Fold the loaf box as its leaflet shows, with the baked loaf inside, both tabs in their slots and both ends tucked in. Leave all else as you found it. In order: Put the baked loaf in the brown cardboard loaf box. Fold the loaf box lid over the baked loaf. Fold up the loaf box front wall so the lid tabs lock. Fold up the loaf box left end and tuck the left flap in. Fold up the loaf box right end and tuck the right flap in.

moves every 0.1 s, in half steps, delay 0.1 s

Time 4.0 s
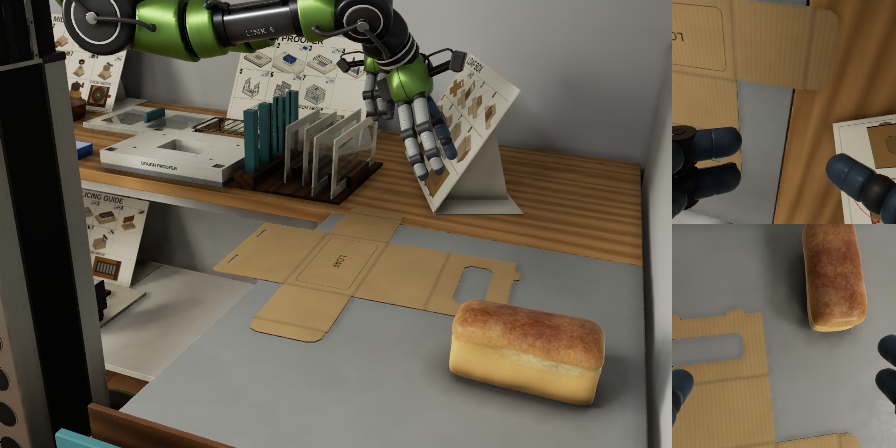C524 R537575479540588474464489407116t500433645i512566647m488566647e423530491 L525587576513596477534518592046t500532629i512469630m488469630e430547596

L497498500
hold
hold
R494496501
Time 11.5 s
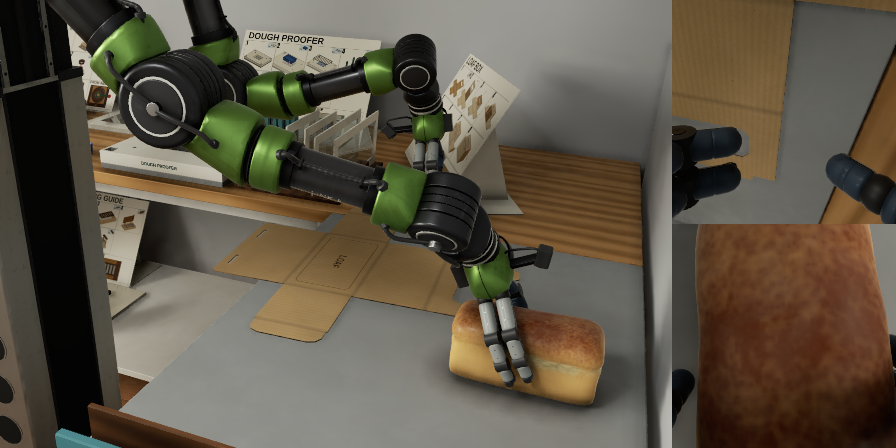C524 R563626440544588484465500406112t500435645i512564647m488564647e451548449 L546610543514596477532518593046t500532629i512469630m488469630e451570560

Rt500505500i500495500m500495500
Rt500505500i500495500m500495500
Rt500505500i500495500
Rt500505500i500495500m500495500
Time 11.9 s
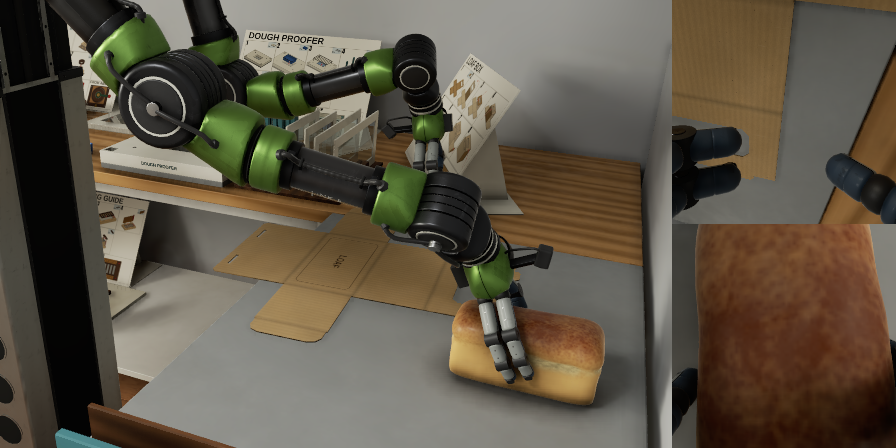C524 R563626440544588484465500406101t500441645i512559647m488559647e451548449 L546610543514596477532518593046t500532629i512469630m488469630e451570560

Rt500505500i500495500m500495500
Rt500505500i500495500m500495500
Rt500505500i500501500m500495500
Rt500505500i500501500m500495500
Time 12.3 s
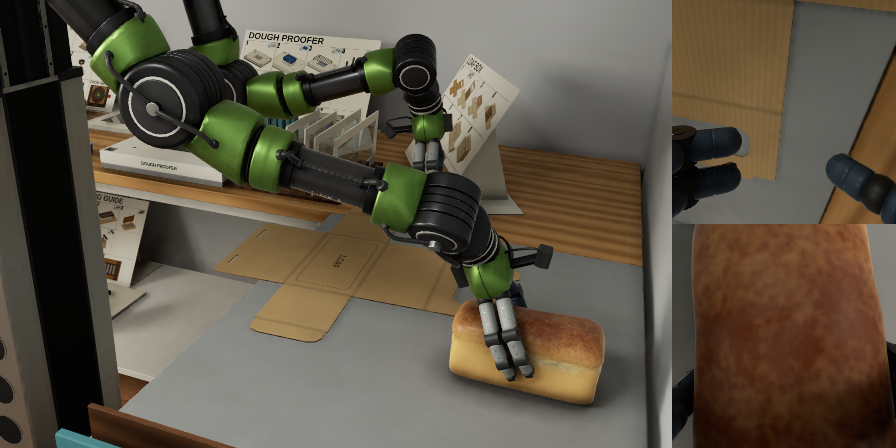C524 R563626440544588484465500406090t500447645i512554646m488553647e451548449 L546610543514596477532518593046t500532629i512469630m488469630e451570560

Rt500505500i500502500m500495500
Rt500505500m500501500
Rt500501500i500499500m500499500
Rt500504500i500496500m500496500
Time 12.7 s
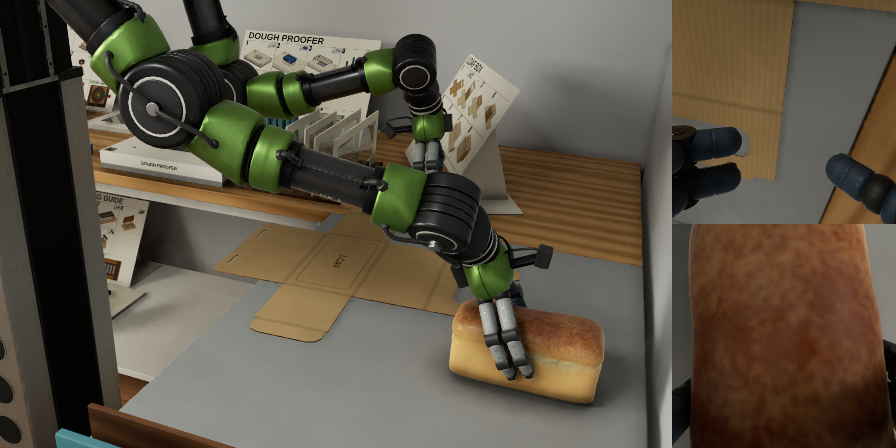C524 R563626440544588484465500406085t500452645i512555647m488552646e451548449 L546610543514596477532518593046t500532629i512469630m488469630e451570560

Rt500506500i500493500m500491500
Rt500509500i500493501m500490501
Ri500494501
Rt500510499i500492500m500489500
Rt500509500
Ri500493500
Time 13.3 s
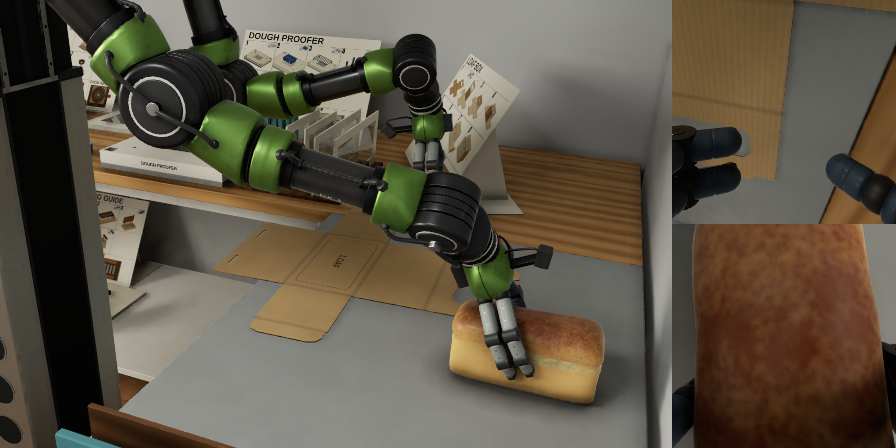C524 R563626440544588484465500406079t500454645i512552647m488550647e451548449 L546610542514596477532518593046t500532629i512469630m488469630e451570560

hold
hold
hold
R497488500
R495478504t500509499i500493500m500489500
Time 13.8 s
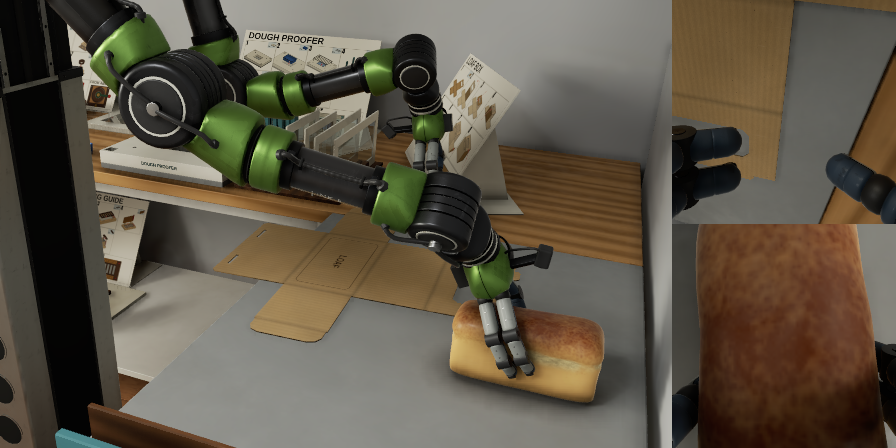C524 R563626440544588484466500406075t500456645i512549647m488548646e451548449 L546610543514596477532518593046t500532629i512469630m488469630e451570560

R481458523501492498500
R464444548501482498500
R444448569500470500500
R435462582500460500500
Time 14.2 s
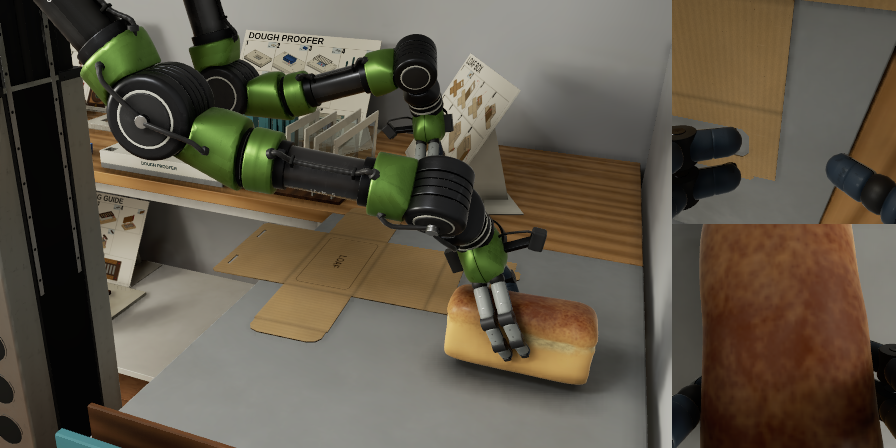C524 R561622443545588486469500405072t500458645i512548647m488546647e447552451 L547610542514596477532518593046t500532629i512469630m488469630e451570560

R432478587500454500500
R433488588500450500500
R435492586500448500500
R435494586500448500500t500509499i500494499m500490499
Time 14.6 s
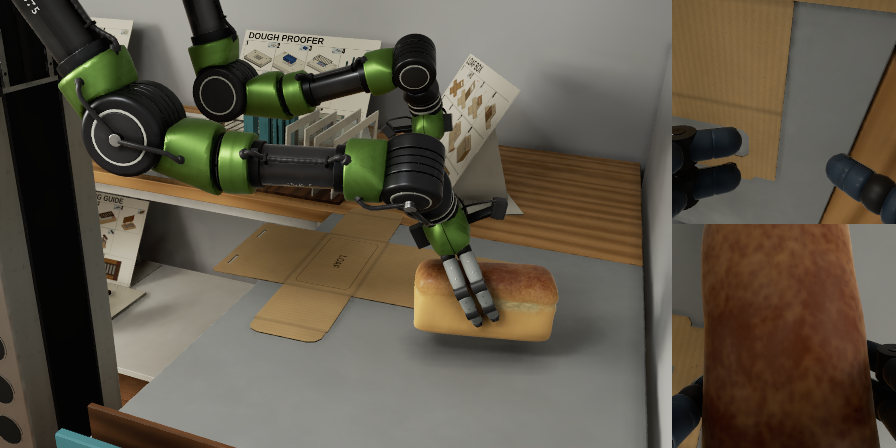C524 R550617458547588497495500400070t500458645i512547647m488545647e438559455 L546610543514596477532518593046t500532629i512469630m488469630e451570560

R433496588500448500500
R433496585500448500500
R435498586500448500500
R435498586502448501500
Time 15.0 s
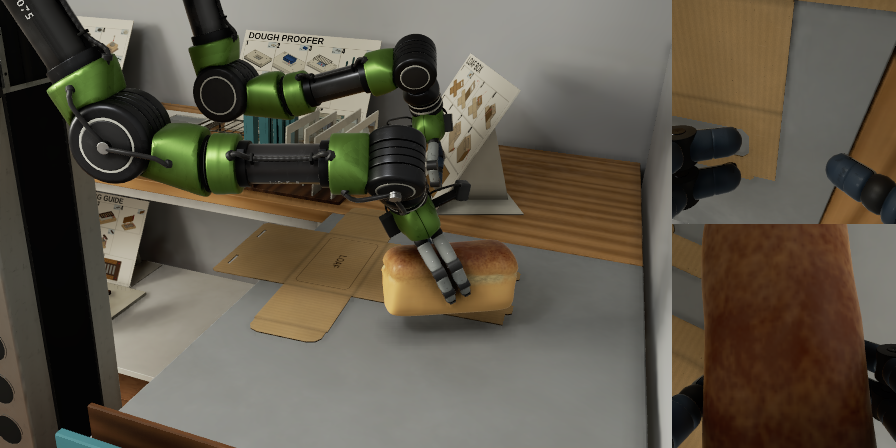C524 R540617472546588510523499403069t500459645i512545646m488544646e432562458 L546610543514596477532518593046t500532629i512469630m488469630e451570560

R435498586502448501500
R436498584502448501500
R436498584502450501500
R436498584500450500500
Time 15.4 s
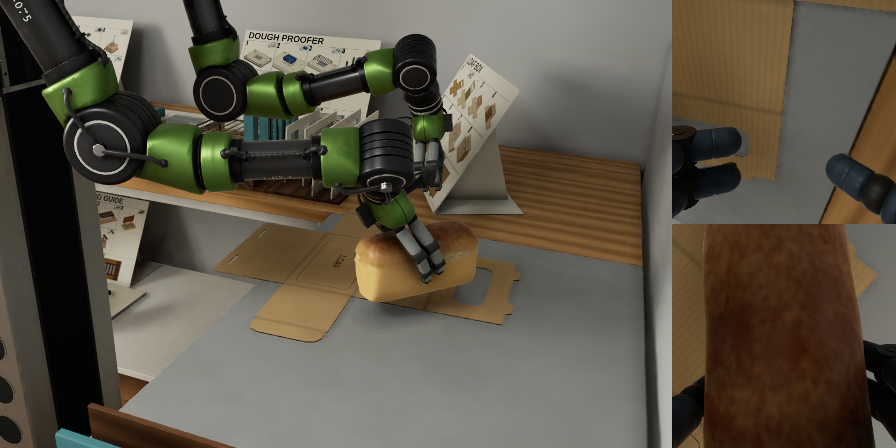C524 R530617486541588523549500413068t500460645i512545646m488544646e429564461 L546610543514596477532518593046t500532629i512469630m488469630e451570560

R435496586500448500500
R436496584500448500500
R436498584502448501500
R435498586502450501500
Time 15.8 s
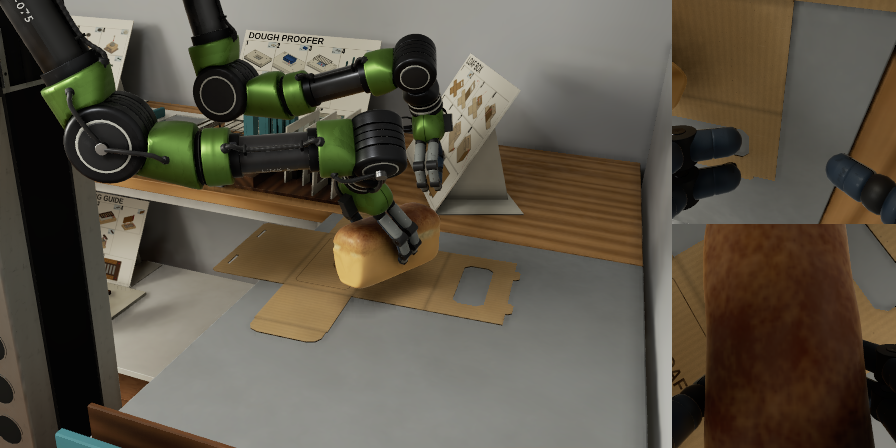C524 R520617500533588533571499430067t500460645i512545646m488544646e427565464 L546610543514596477532518593046t500532629i512469630m488469630e451570560

R435498586502450501500
R436498584500450500500
R438506581500452500500
R444514576500456500500
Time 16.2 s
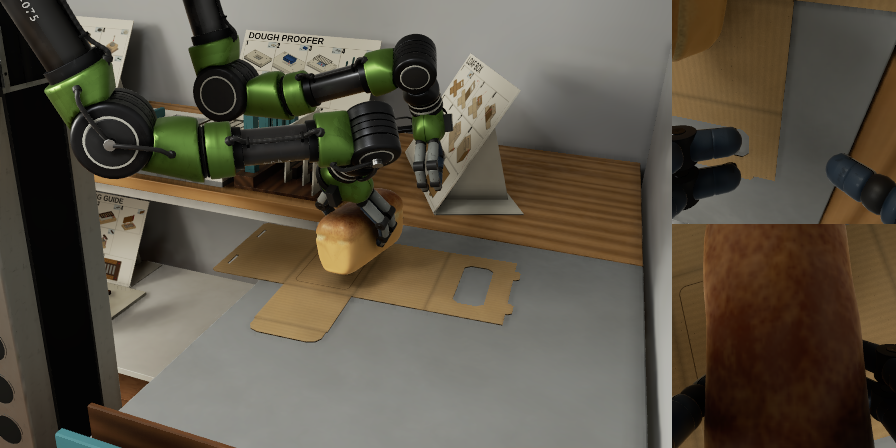C524 R510617514523588541588500452067t500460645i512545646m488544646e427565468 L546610543514596477532518593046t500532629i512469630m488469630e451570560

R460514553502470501500
R476508530
hold
hold
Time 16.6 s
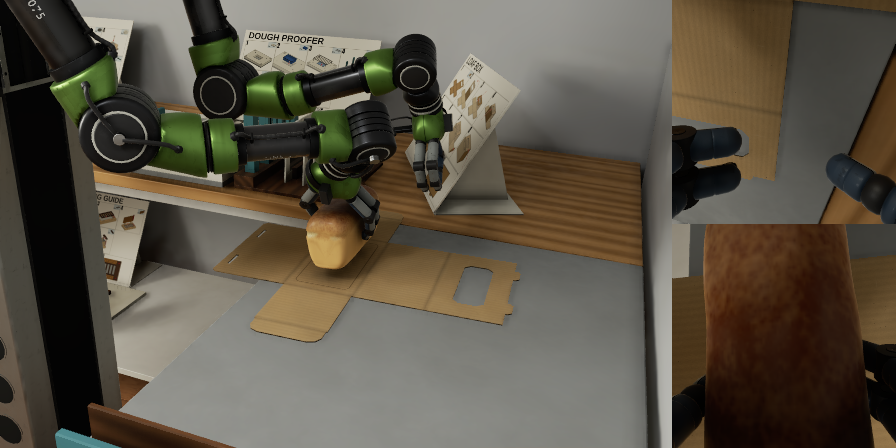C524 R504619523515588544594500467067t500460645i512545646m488544646e428564471 L546610543514596477532518593046t500532629i512469630m488469630e451570560

hold
hold
hold
R494512498
R490528498
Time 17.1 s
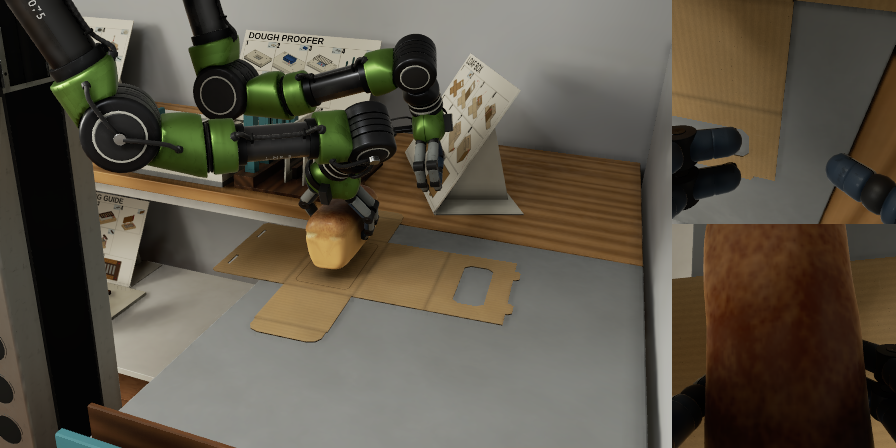C524 R504620523515588545594500467067t500460645i512545646m488544646e428564472 L546610543514596477532518593046t500532629i512469630m488469630e451570560

R488534496
R492528497
R495516497
hold
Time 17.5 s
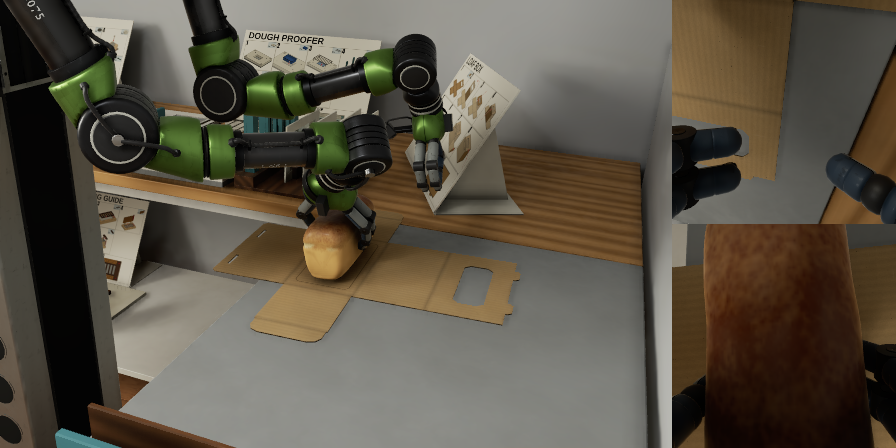C524 R503625523515588545594501467067t500460645i512545646m488544646e427564472 L546610543514596477532518593046t500532629i512469630m488469630e451570560

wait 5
R497498498
hold
hold
R498500499t500506501i500497501m500493500
Rt500497503i500502502m500501502
Rt500482504i500515503m500517503
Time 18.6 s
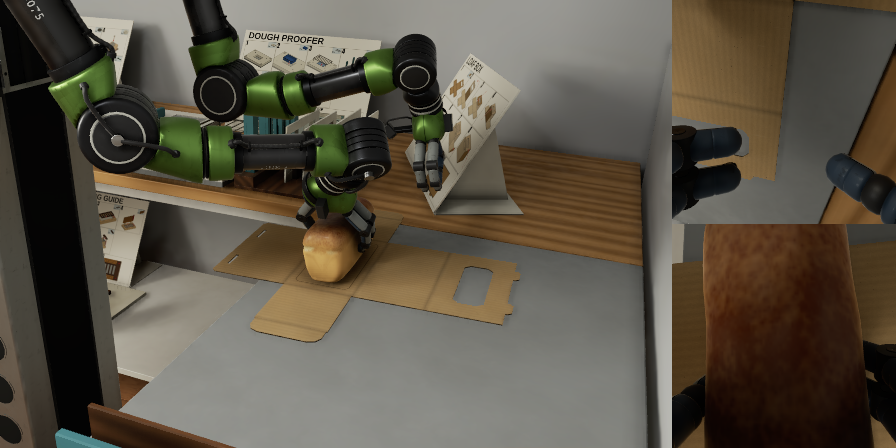C524 R503625522515588545594500467067t500460645i512545646m488544646e427564471 L546610543514596477532518593046t500532629i512469630m488469630e451570560

Rt500472501i500526500m500523501
Rt500471498i500521499m500526498
Rt500482497
Rt500490498i500508499
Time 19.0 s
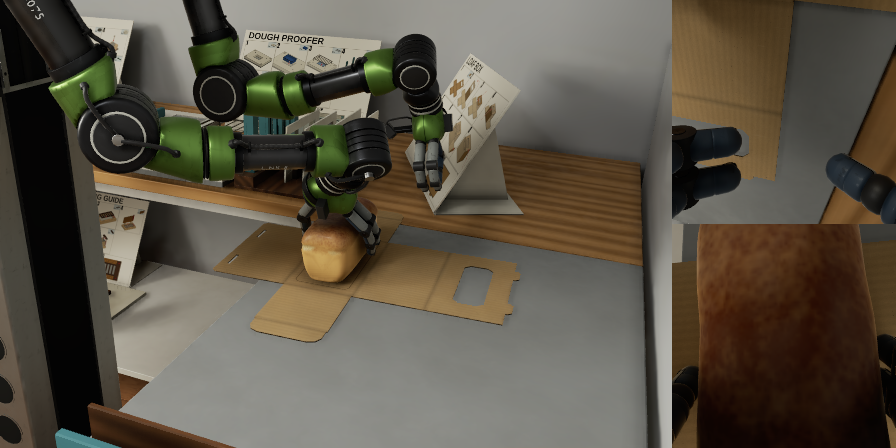C524 R503626522515588545594500467113t500435648i512566648m488564648e428564471 L546610543514596477532518593046t500532629i512469630m488469630e451570560

Rt500495499i500505499
hold
R493480493495500489500t500509500i500491500m500491500
R488448479487502469500t500512500i500488500m500488500
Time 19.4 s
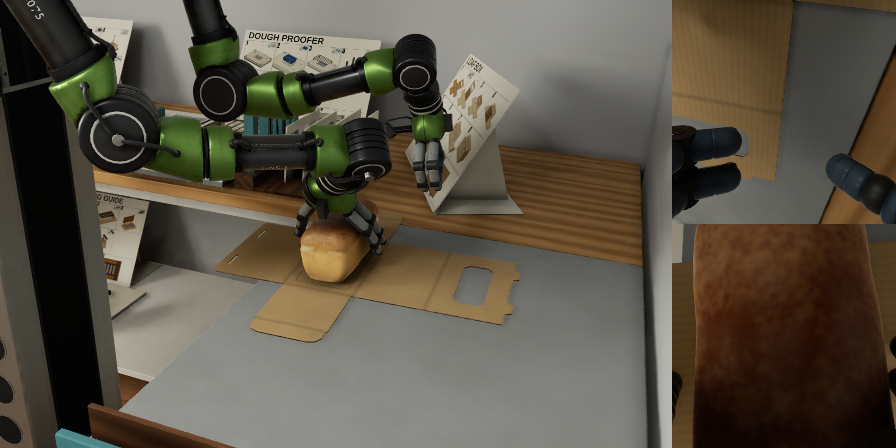C524 R503626522515588545594500467126t500425646i512573647m488573646e428564471 L546610543514596477532518593046t500532629i512469630m488469630e451570560

R480418466482506453500i500489500m500488500
R479394453484512457500t500510499i500490499m500490500
R484384442490522469500t500504500i500497500m500495500
R503398433498538486500t500504500i500496500m500496500
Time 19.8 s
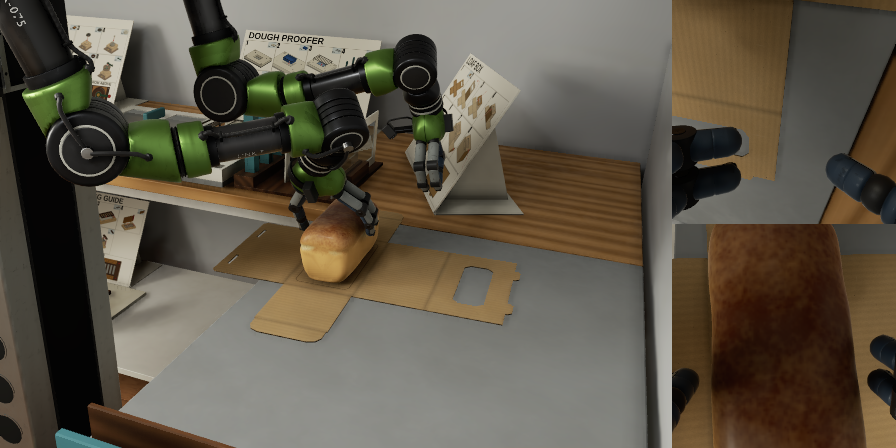C524 R501616518533587537592480465105t500438646i512560647m488560647e416569469 L546610543514596477532518593046t500532629i512469630m488469630e451570560

R519424428503552500500t500503500i500497500m500497500 L502502497
R533454428508562510500t500513501i500490501m500490501 L515510486505500503500
R540474433508566513500t500505500i500497500m500496500 L530518475509500504500
R545486436508568513500t500499500i500501500m500502500 L539524466513502506500
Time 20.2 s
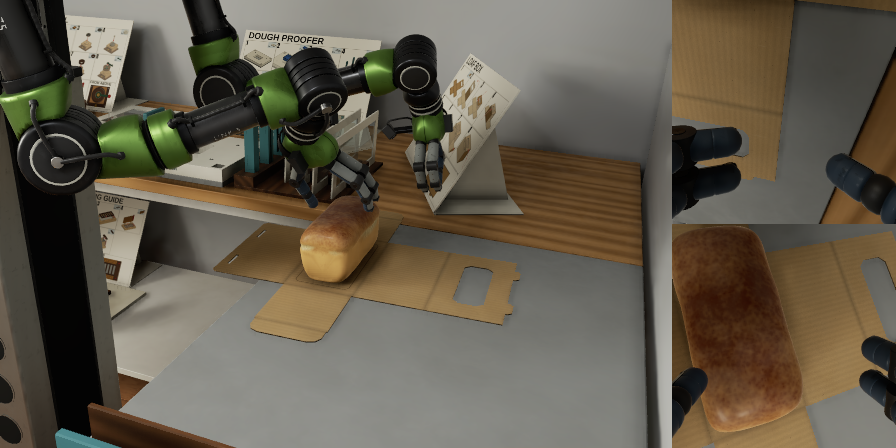C524 R503602507544585528580477445094t500444646i512555647m488554647e410570466 L547610542513597477532517593046t500532629i512469630m488469630e452570559

R545494439508570513500i500504499 L544526462513502506500
R547498440505570513500 L545526461513502506500
R547502443504570515500 L545528461513500506500
R546506445502570514500 L544530462514500505500
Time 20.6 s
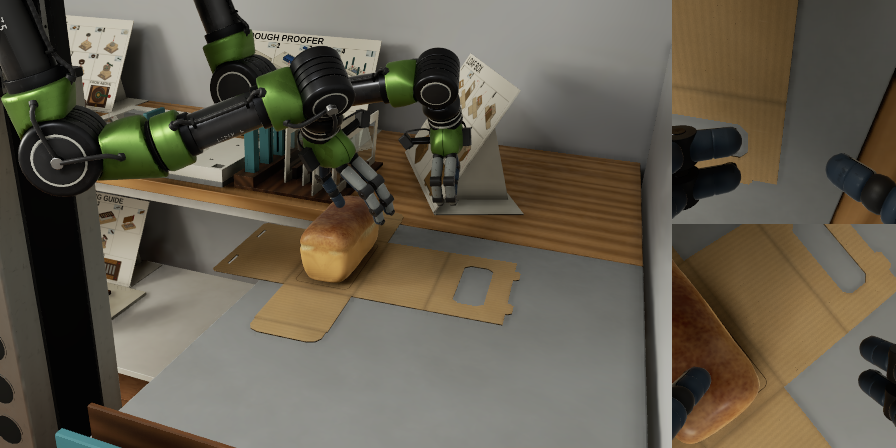C524 R511601497545588514555485418095t500444646i512555647m488556647e412570465 L554615537509598484532512594046t500532629i512469630m488469630e461567555

R546514449501570516500 L544532462514500505500
R545524453500568514500 L541534463513502506500
R544540458497568515500 L537538465513502506500
R542566468495568514500 L533544467511502505500
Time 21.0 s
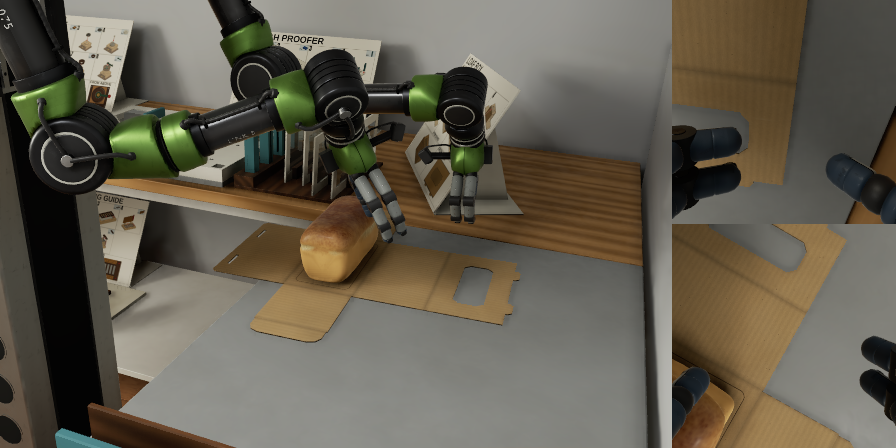C524 R519603488539592499521489403096t500443646i512556646m488556647e416569465 L561620531506599491532506595046t500532629i512469630m488469630e471562550

R538590480495568511500 L526550470509500504500
R533612491493566507500 L521554473509500504500
R527616500492558504500 L515552479508500503500
R516586502493540500500 L508536486
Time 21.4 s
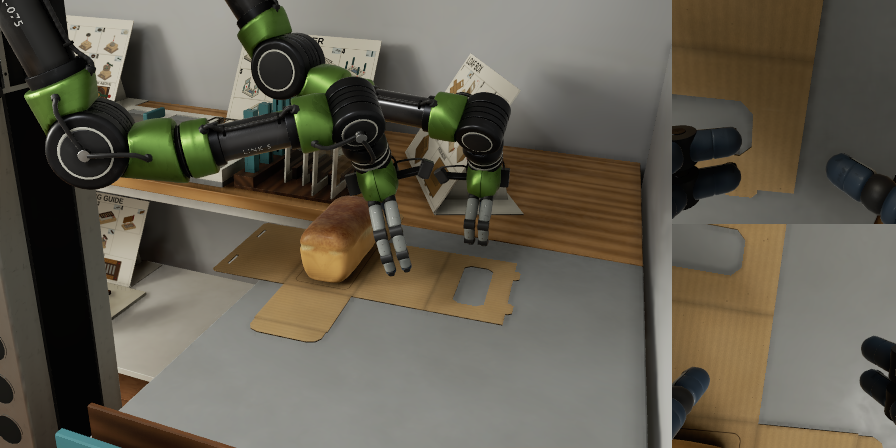C524 R525616483529594483485487402096t500443646i512556646m488556647e421567466 L566628526503600497532502595046t500532629i512469630m488469630e480555544

R506550502496522499500
hold
hold
hold
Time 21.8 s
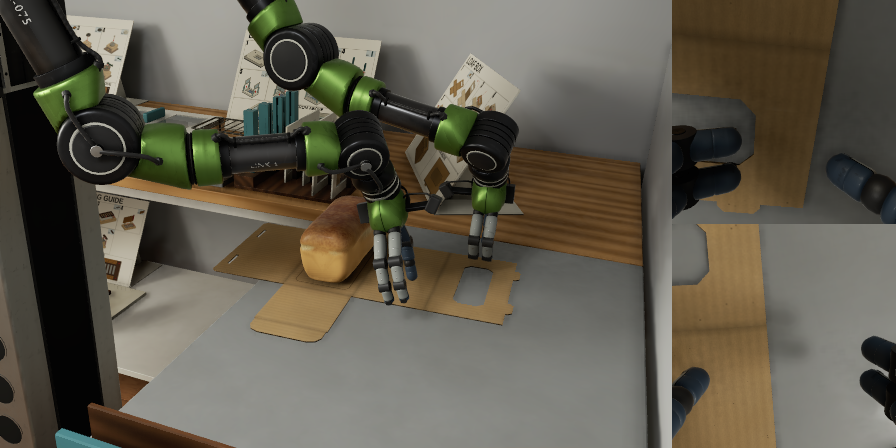C524 R528627483524594476468484407096t500443646i512556646m488556647e423567467 L567633524502600499532500595046t500532629i512469630m488469630e485551541

hold
R497516500 L497512500
R498530499 L497526500
R498536499 L497534500
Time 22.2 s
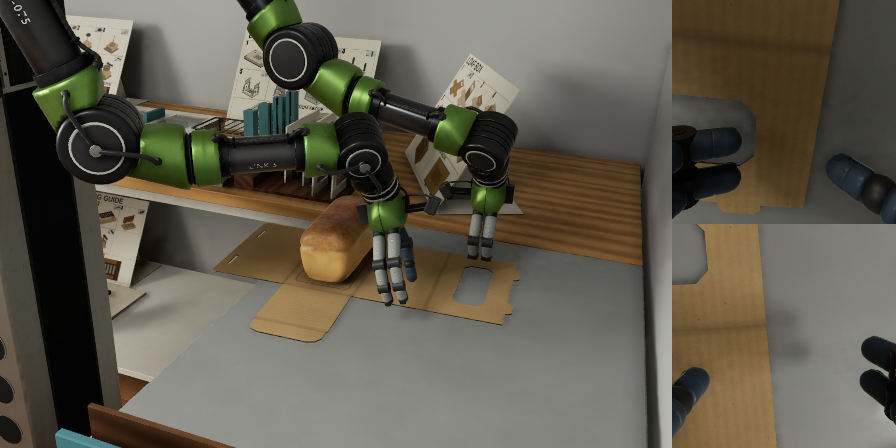C524 R528627483524594476468484407096t500443646i512556646m488556647e423567467 L567633524502600499532500595046t500532629i512469630m488469630e485551541

R498532499 L497532500
R497520500 L498520499
R496514499
hold
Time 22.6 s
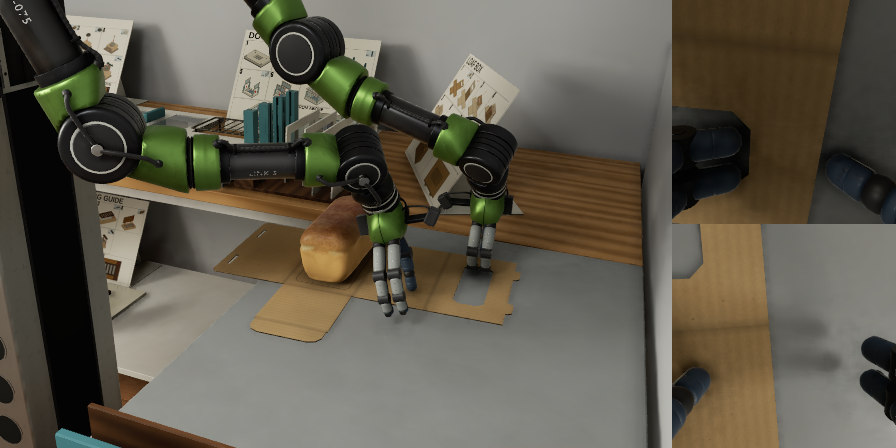C524 R528632484525594476468485406095t500444646i512556646m488556647e423566467 L567638524502600499532500595046t500532629i512469630m488469630e488548540

Rt500498499 L497506500
Lt500500501
hold
Lt500497501i500504500m500504500
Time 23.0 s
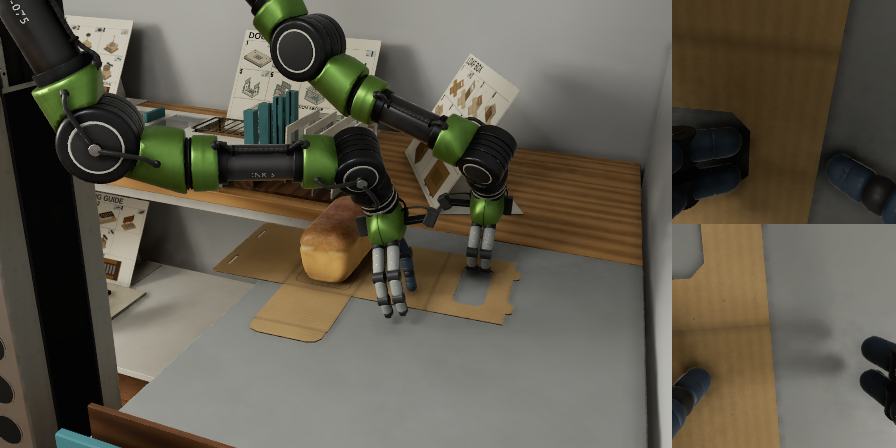C524 R528632484525594477468486406095t500444645i512556646m488556647e423566467 L567638524502600500532499595046t500532629i512469630m488469630e488547539

Rt500497500 Lt500496501m500505500
Li500505500
Rt500497501 Lt500496500i500505500m500505500
Lt500496500i500505500m500500501
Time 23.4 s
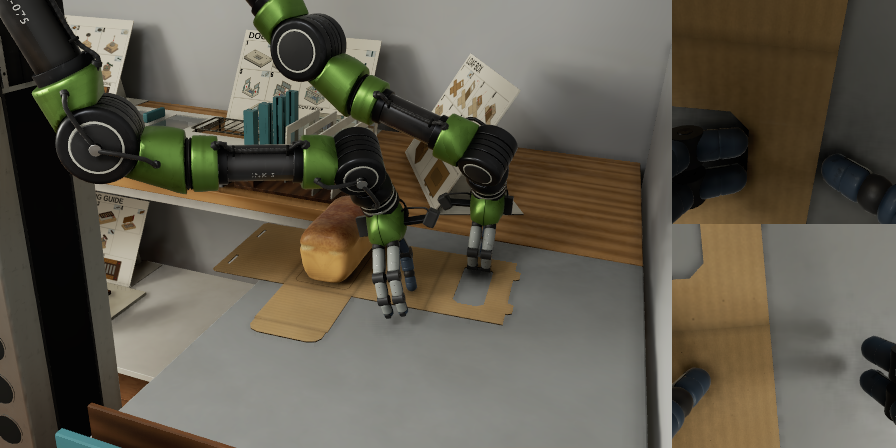C524 R528632484525594477468486406095t500444645i512556646m488556647e423566467 L567638524502600500532499595040t500529629i512473630m488472630e488547539

Rt500496501 Lt500496501i500504501m500499500
Lt500496501i500504501m500499500
Lt500496501i500499500
Lt500496501i500499500
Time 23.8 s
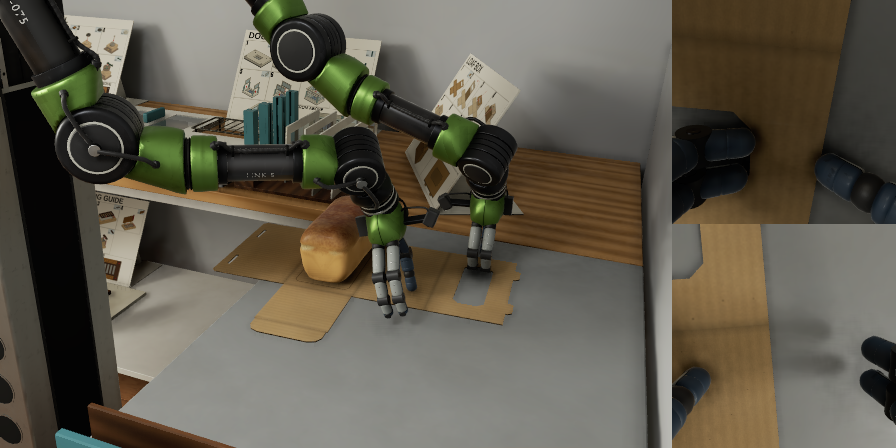C524 R528632484526594478468486406095t500444646i512556646m488556647e423566467 L567638524502600500532500595034t500525629i512476631m488472631e488547539

Lt500496501
Rt500496499 Lt500496501
Lt500496501
Rt500495499 Lt500496501
Lt500496501
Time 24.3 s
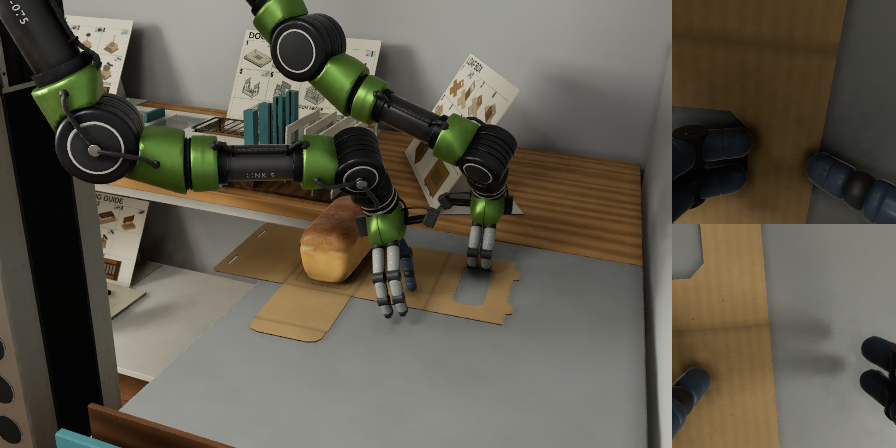C524 R528632484525594477468486406095t500444646i512556646m488556647e423566467 L568638525502600500532499595031t500521629i512474631m488472631e488547539

Lt500498499i500502499m500503499
Lt500494497i500506498m500506498
Rt500495499 Lt500490494i500509496m500510496
Rt500494499 Lt500489494i500509497
Lm500509497
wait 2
Rt500494500 L494500498498500499500
L494494498498500496500
L494488498495500487500
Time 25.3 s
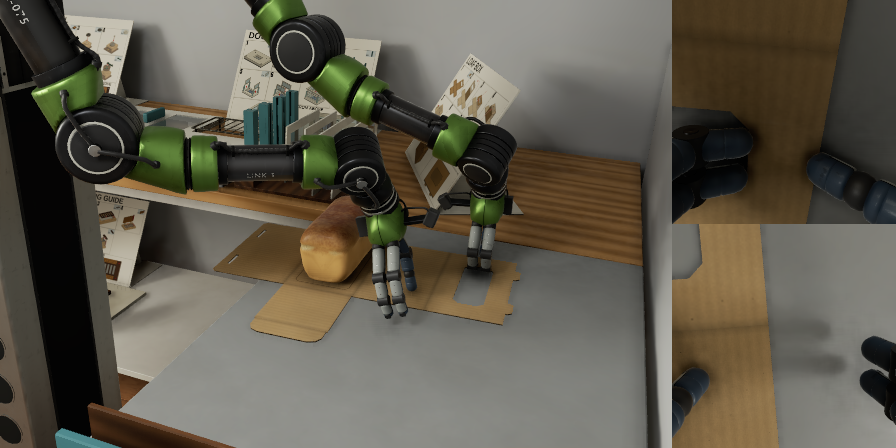C524 R528632483525594477468486406095t500444645i512556646m488556647e423566467 L567638524503600499533500595031t500521629i512475630m488473630e488548540

L493482500492500477500
L490476500488500465500
L487474501486500458500
L484472501483500454500
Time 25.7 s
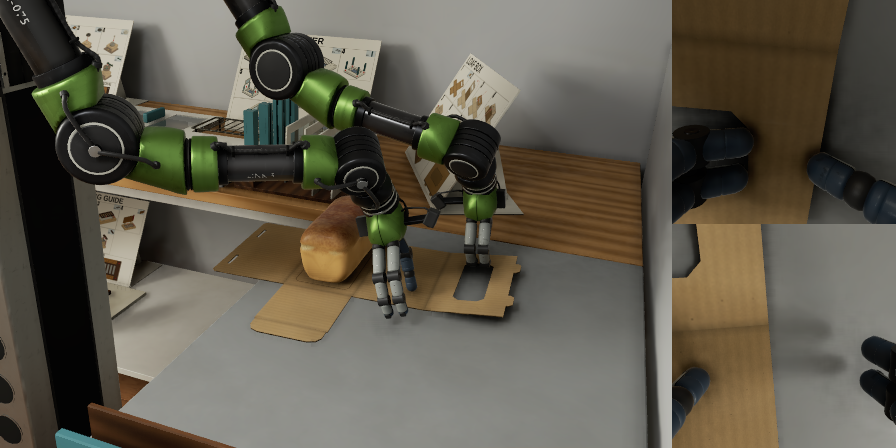C524 R528632483525594478468486406095t500444646i512556646m488556647e423567467 L567636524515599495533500595030t500521629i512475631m488473631e479556543

L483472503482500453500
L480472503483500451500
Rt500493499 L480474503483500451500
L478474504483500451500
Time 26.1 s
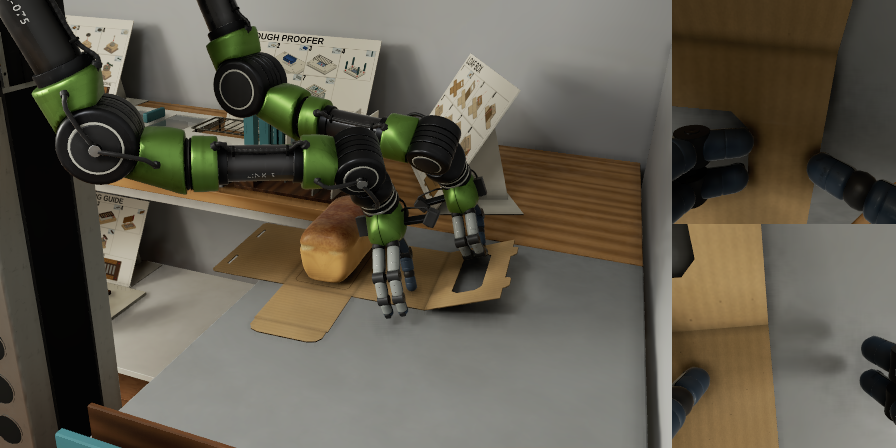C524 R528632484525594478468486406095t500443646i512556646m488556647e423567467 L566632525540591487532500595030t500521629i512475631m488473631e462566550

L478476504483500451500
L476478503485500452500
L478480504484500457500
L482486502487500469500
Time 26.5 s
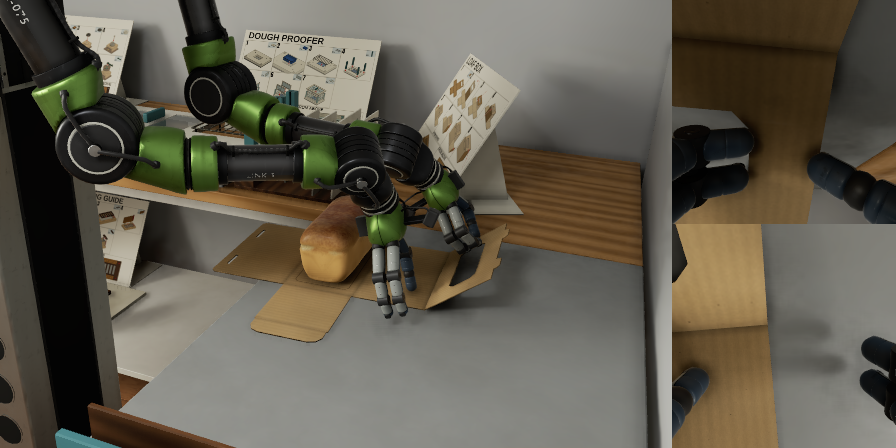C524 R528632484525594478468486406096t500443646i512556646m488556647e423567467 L564629526562576480532499595030t500522629i512475631m488473631e448570556

hold
hold
hold
hold
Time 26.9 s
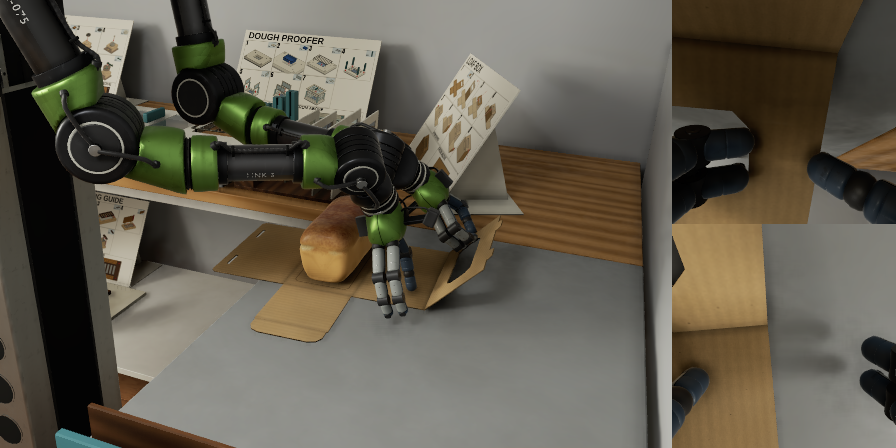C524 R528632484525594478468486406096t500443646i512556646m488556647e423566467 L563627526569568477532500595030t500522629i512475631m488473631e442572559

hold
Lt500494497i500504498m500504498
Lt500499500i500501500m500501500
Lt500502500i500498500m500498500
Lt500503500i500496500m500497500
Rt500494499 L498496499500500500500t500510500i500492500m500492503
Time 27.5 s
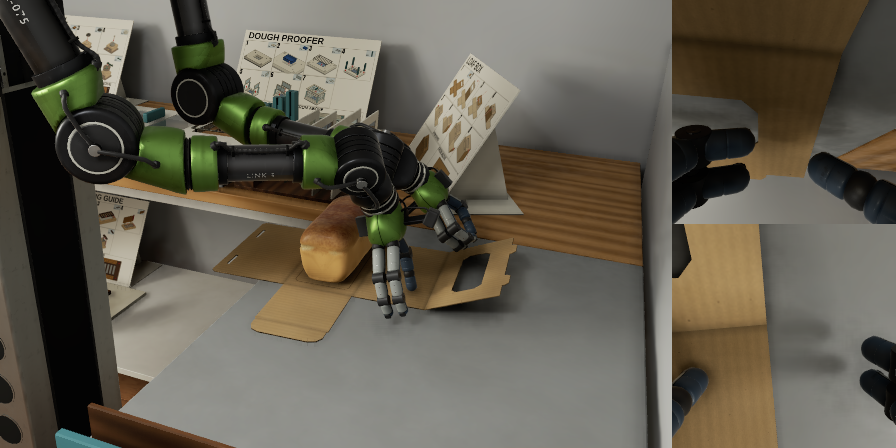C524 R528632483525594478468486406097t500442645i512556646m488556647e423566467 L562627526569568476532500595031t500522629i512475631m488473631e442572559

Li500494499m500495500
Rt500495499 Lm500498499
L499500502i500499500
Rt500496499 L505496506491502509500
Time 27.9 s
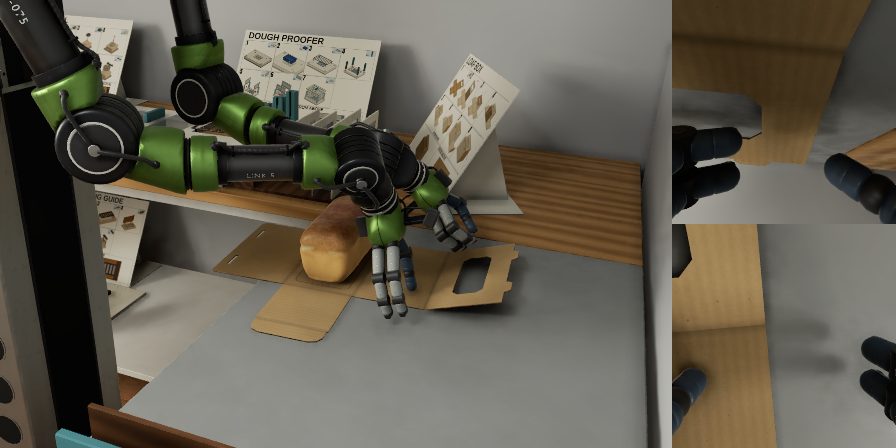C524 R528632483525594478468486406097t500442645i512556646m488556647e423566467 L562627526569568476532500595046t500532629i512469630m488468631e442572559

L516488516474508526500
Rt500496500 L531484522458512542500
L541484519450516550500
L548492512445518554500
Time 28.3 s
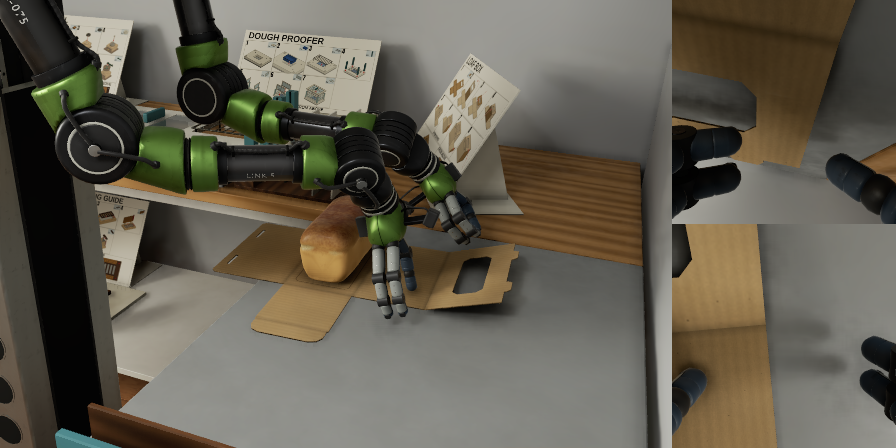C524 R528632483525594477468486406097t500442645i512556646m488556647e423566467 L565626528558573464534518592046t500532629i512469631m488469630e444571559

R497510500t500496500 L552500502444520556500
Rt500496500 L553516491446518552500
L549534478452516547500
Rt500496500 L535538468463512535500
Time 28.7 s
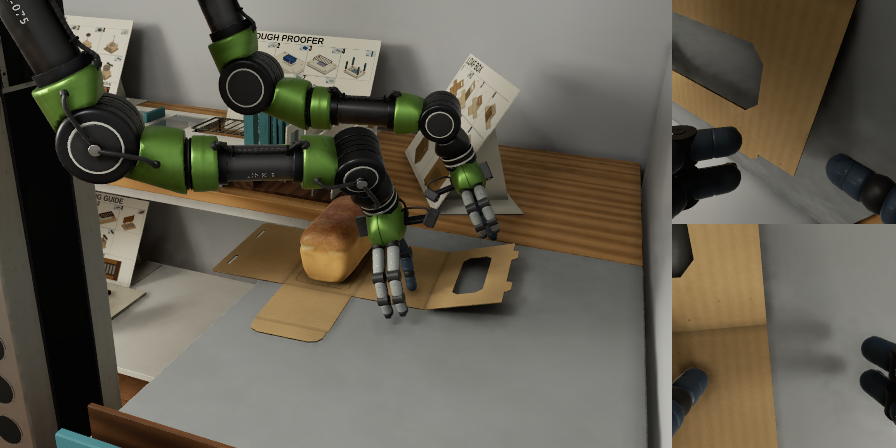C524 R528632484525594478468486406096t500443645i512556646m488556647e423566467 L572628527531572438532553578046t500532629i512469631m488469630e462567560

L516526460478508521500
Rt500496500 L498510457488504511500
L487498456491502506500
L483478466489502509500
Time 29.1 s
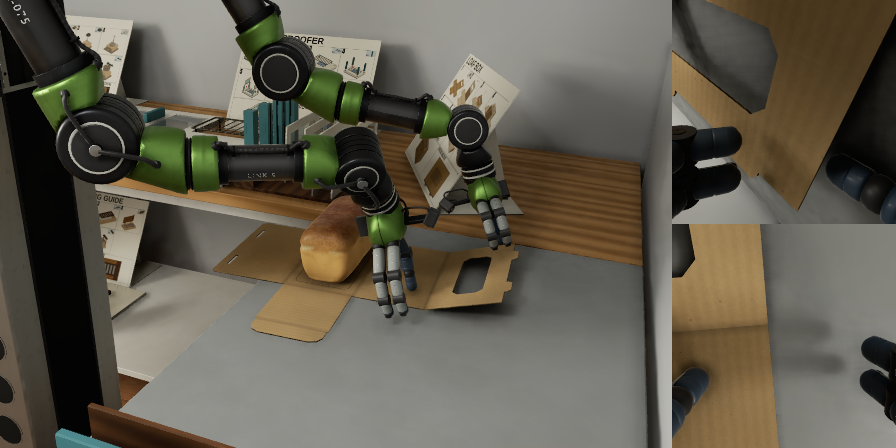C524 R528632484525594478468486406096t500443646i512556646m488556647e423566467 L575632522519567428528567569046t500532629i512469631m488469630e477560559

L481454482486504520500
L478430497480506525500
L470414511474510526500
L456412521469512523500
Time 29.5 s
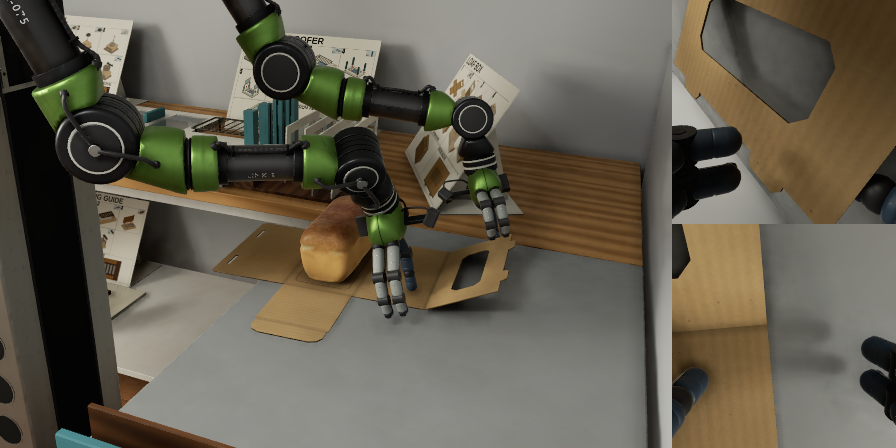C524 R528632484525594478468486406096t500443646i512556646m488556647e423566467 L572624518512562422522575563047t500532629i512469631m488469630e477560559

L442414527469512520500
L443430526475510514500
L459454517
Rt500497499 L477478508491504506500
